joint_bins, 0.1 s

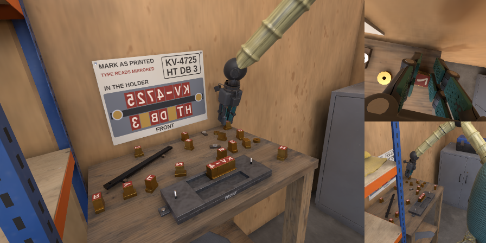R joints 131 23 22 99 -68 -32 55, 851 -234 47, 34 -2 -94, -7 -100 -1, 23. Torso joints 597. Base. Camera 210 240 316, 88 -36 -32, -41 -91 -11

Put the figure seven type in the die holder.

130 129 130 128 130 125 126 0 127 128 128 128
